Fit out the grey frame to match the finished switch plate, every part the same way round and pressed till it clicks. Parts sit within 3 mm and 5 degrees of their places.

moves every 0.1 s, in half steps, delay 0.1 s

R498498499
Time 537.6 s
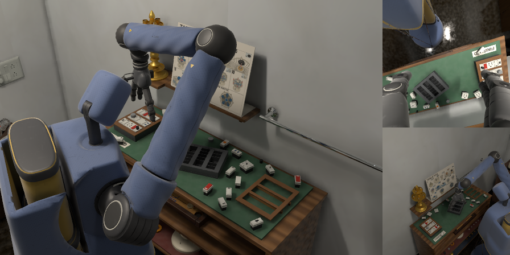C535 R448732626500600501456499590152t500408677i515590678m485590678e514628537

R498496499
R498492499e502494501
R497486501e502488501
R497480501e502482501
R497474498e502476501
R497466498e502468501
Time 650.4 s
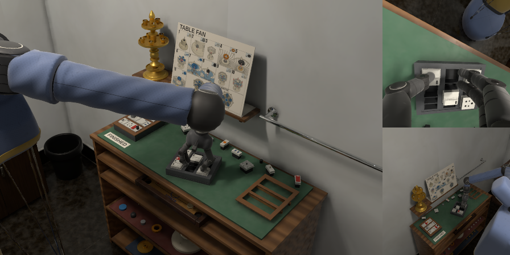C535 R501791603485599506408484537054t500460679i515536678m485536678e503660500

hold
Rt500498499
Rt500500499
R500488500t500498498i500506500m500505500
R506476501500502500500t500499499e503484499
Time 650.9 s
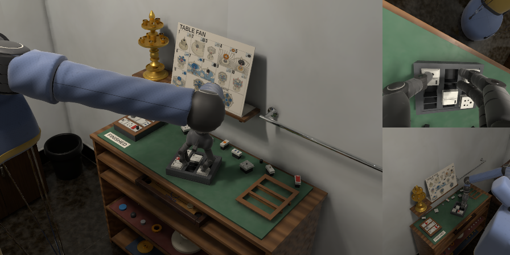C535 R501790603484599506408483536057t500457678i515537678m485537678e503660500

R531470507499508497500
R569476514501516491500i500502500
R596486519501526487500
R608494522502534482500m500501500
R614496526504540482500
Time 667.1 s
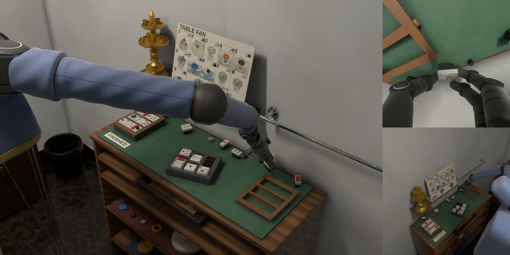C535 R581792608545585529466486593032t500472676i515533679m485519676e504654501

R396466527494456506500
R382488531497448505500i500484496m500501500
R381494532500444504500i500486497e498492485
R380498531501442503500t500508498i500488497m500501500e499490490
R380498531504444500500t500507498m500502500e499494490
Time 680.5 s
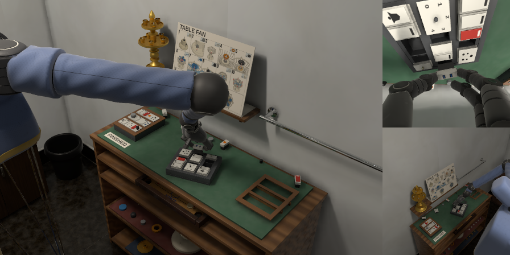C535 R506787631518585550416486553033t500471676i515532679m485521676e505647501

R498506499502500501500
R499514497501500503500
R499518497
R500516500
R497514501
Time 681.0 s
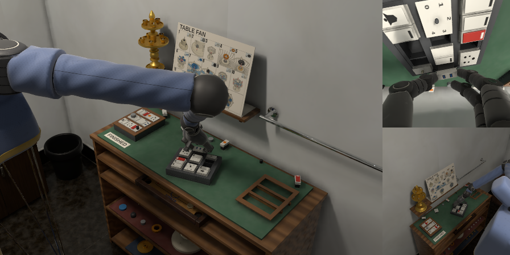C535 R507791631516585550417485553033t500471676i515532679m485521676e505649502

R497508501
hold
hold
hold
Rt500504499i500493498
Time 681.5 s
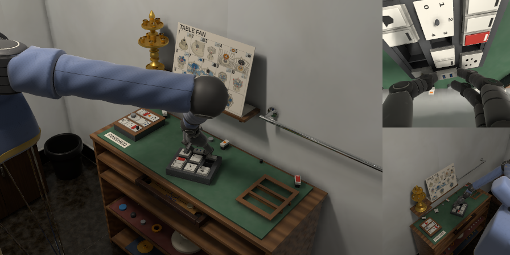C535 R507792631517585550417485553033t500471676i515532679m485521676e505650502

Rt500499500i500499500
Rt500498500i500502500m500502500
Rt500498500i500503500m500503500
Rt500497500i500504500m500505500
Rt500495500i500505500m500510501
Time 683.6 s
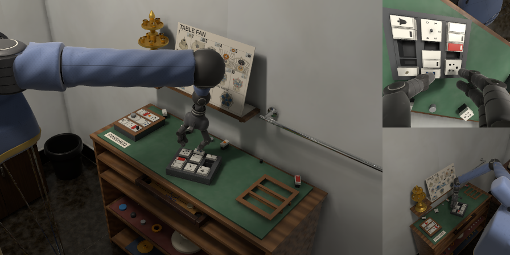C535 R498790635484598508409482537050t500463676i515536678m485535678e505646536

R495530497
R494538499t500497501
R493534500t500496502
R490532501t500494503
R490528501t500492504
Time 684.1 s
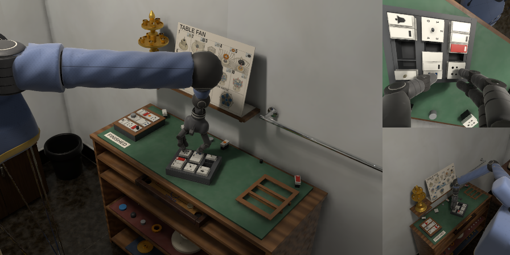C535 R498793635486599507408485537045t500468674i515536678m485535678e504648538

R491516499t500491504
R491504499t500490505
R491494499t500489504
R494488499t500489504
R495490497
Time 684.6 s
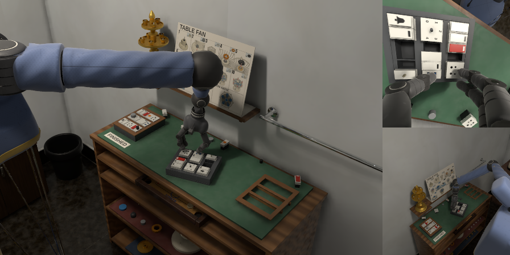C535 R498792635486599506409485537049t500464677i515536678m485535678e504648538

hold
Rt500498500
R496498500t500500499
Rt500502499
Rt500504498
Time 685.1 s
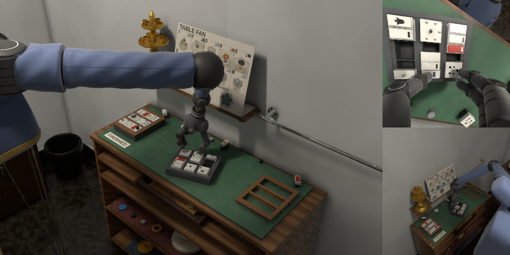C535 R497791635484598507409482537056t500457678i515536678m485535678e505647536

Rt500505498
R498498499
hold
Rt500501500
Rt500501500
Rt500499500i500501500m500502500
R495490504t500495500i500505500m500506500
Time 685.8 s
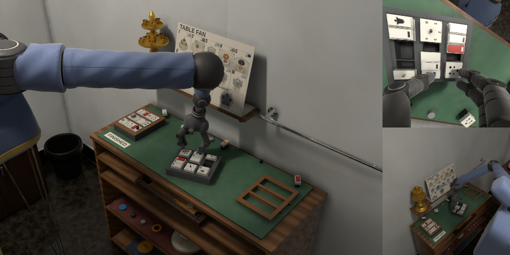C535 R497792635484598507409482537051t500462677i515536678m485535678e505648536

R495476509499502497500
R486470534502516489500
R474476569505534480500e494504536
R467488592511552471500e490514550
R462494599519566465500e487526555
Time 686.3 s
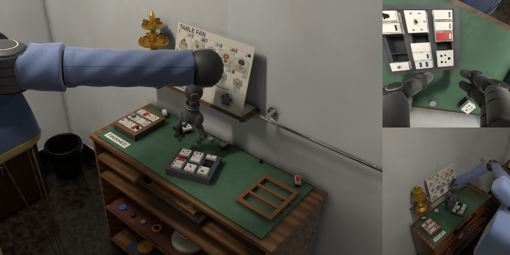C535 R494787645496599512415490553060t500458676i515541678m485541678e504646540

R461498598528574463500e483538562
R463500597535574463500
R463500597540570466500
R467502592541560471500
R475508583537546478500e462560573
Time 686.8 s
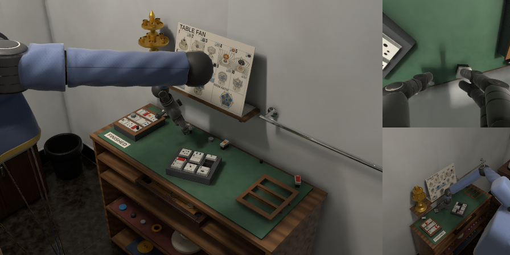C535 R486787675542586529468485593061t500458676i515541678m485541678e496661564

R487514567528532485500e467548557
R498516546518518490500e476536535
R503516525510508495500e485526517
R505510510e494512506
R501506503e498502503
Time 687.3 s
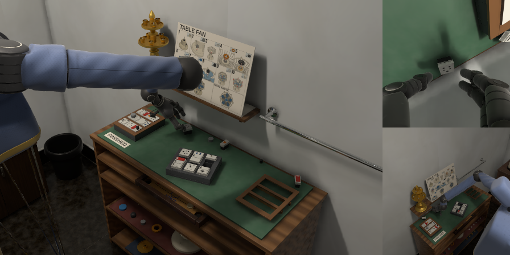C535 R486791686553578533482472594061t500458676i515541678m485541678e490668572

R497500501501500498500e499502502
hold
hold
R498498499
hold
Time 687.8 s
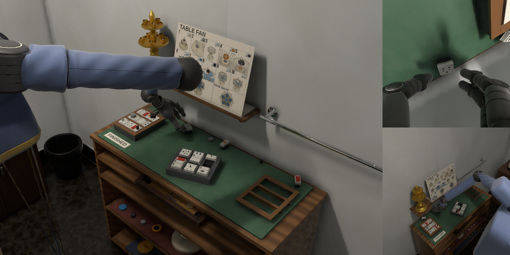C535 R486791686554577533482472594061t500458676i515541678m485541678e490669573

hold
hold
hold
R504508505t500504500i500496500m500496500
R511520509t500505500i500495500m500495500
R518528513t500501500i500499500m500499500
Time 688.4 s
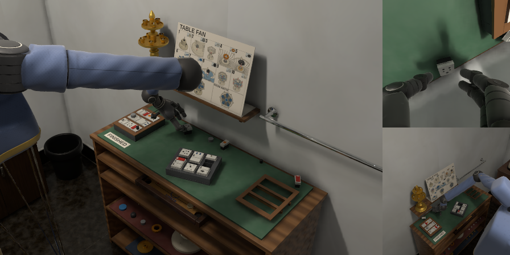C535 R487793687554578533482472594057t500459677i515539678m485539678e490669573

R521530515t500504500i500497500m500497500
R519524512t500502500i500498500m500499500e493506512
R510514506t500505499i500496499m500496499
R501504503t500500501i500499500m500499500
Rt500499500
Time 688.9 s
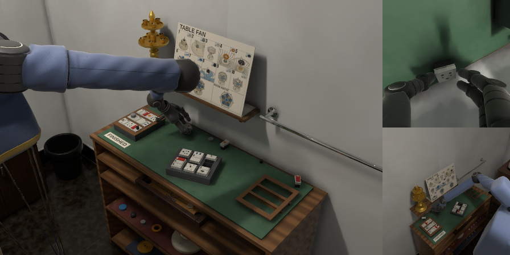C535 R492800690554578533482472594048t500464676i515535677m485535677e488672576

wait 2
Rt500505500i500496500m500496500
Rt500505500
Rt500505500i500496500m500495500
Rt500505500i500496500m500496500
Ri500496500m500496500
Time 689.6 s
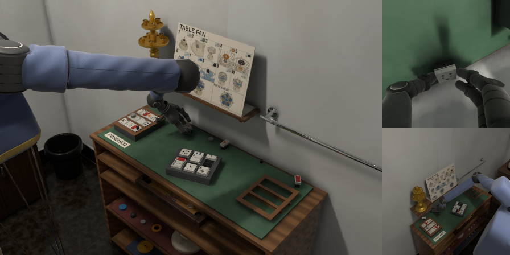C535 R492800690554578533482472594042t500467677i515532678m485532678e488672576

Rt500502500i500499500m500499500
Rt500506498i500495499m500496499
Rt500511496i500491497m500493498
Rt500513496i500489497m500492498
Rt500513496i500487497m500493498
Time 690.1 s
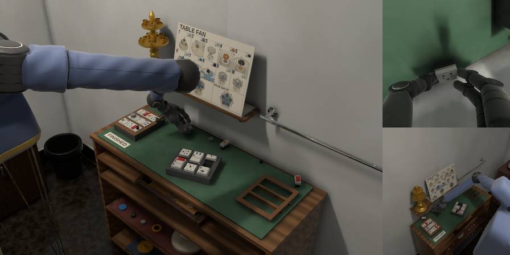C535 R492800690554578533482472594035t500471676i515532678m485525677e488672576

Ri500486497
Rt500511497i500485496m500497499
R496494500i500484496m500498500
R487482494
R478466486
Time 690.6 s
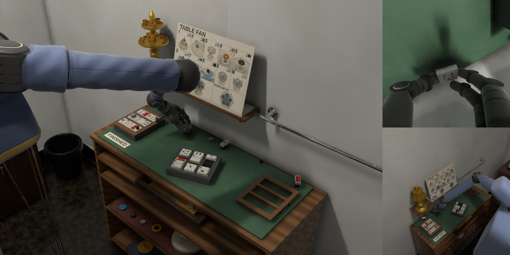C535 R491800690554577533482472594031t500473676i515533678m485519675e488672576

R461442476
R450422462e515476479
R458426439e523472463
R478444414e530476441
R505468393e536478414
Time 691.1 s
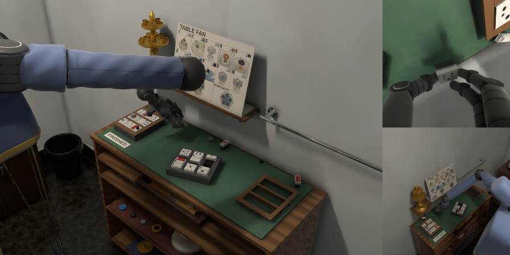C535 R482784678554577534481472594031t500473676i515533678m485518675e493666569

R527486385496498500500e538478397
R534498392482478506500e540458386
R532498407470456510500e536440388
R530494425466442514500e528436397
R526494443464434516500e519446416
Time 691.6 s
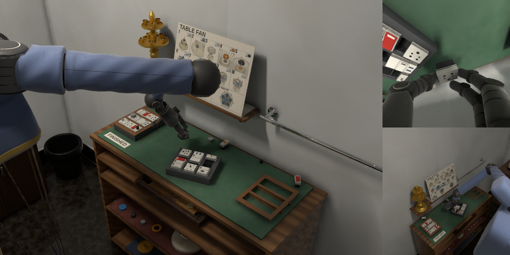C535 R490782649540586532456487589031t500473676i515533678m485518675e504653537

R525494452469430516500e514450428
R527496456475428518500e508456441
R529496457480426518500
R530494460484424518500
R529494461489422521500
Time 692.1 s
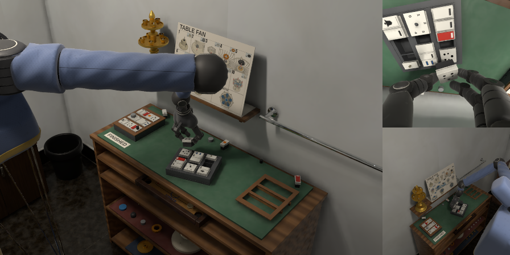C535 R497782636506596527410493543031t500473676i515533678m485518675e506642521

R533494462495420523500e502482489
R535498463501418522500i500483496m500499500e502482508
R537496464507422523500e500488519
R537496464513424525500e500494531
R539496463519424526500e498498548
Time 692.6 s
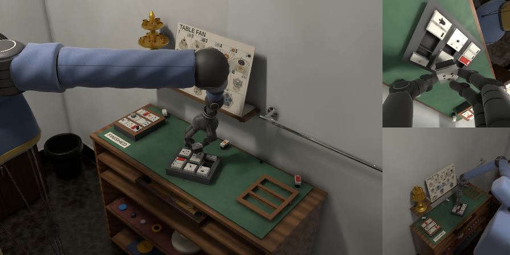C535 R506782625467593519408474470030t500472676i515533678m485518675e507637522

R544498459525428525500e496502559
R542500458527434524500e495510570
R535510458527444521500e491530565
R522518464520460517500e491554553
R505518477511478509500e492550532
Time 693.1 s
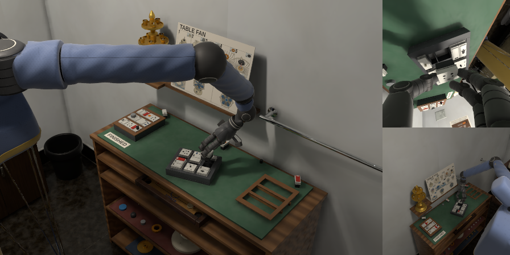C535 R515784615441580513444471423030t500472676i515533678m485518675e506639533

R489518491
R486510496500498500500
R491500499e496522510
R494498501e496524510
Re495522509
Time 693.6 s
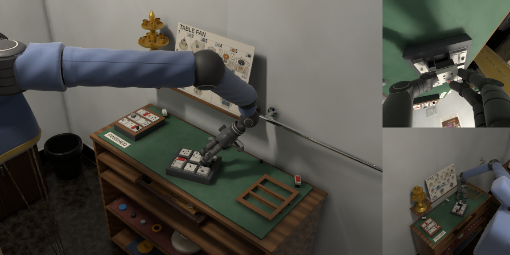C535 R515787613438578512450472418030t500472676i515533678m485518675e505646535

hold
Rt500510498m500501501
hold
hold
Rt500509498i500487497m500501500
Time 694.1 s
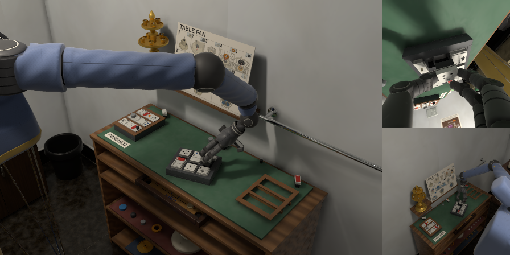C535 R514787613438578512450472418031t500472677i515532678m485519676e505647535

Rt500506498i500489497m500503500
Rt500504499i500491498m500505501
Rt500503499i500492498m500505501
R497502501500502500500t500504499i500490498
R498512503t500508498i500488497m500499500
R500518504498502499500t500512496i500486496m500495498
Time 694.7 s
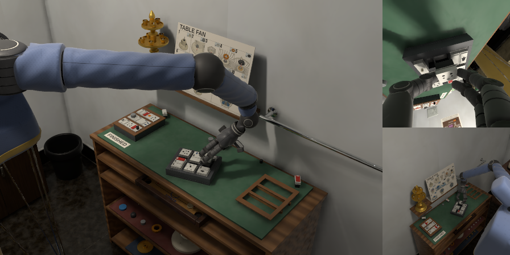C535 R515788613438578512449472419035t500470677i515532678m485524677e505648535

R498520503t500513496i500485496m500494498
R497516501m500496499
R497510498t500511497
R497504498t500510497i500487497m500500501
R496500500t500509498m500502501
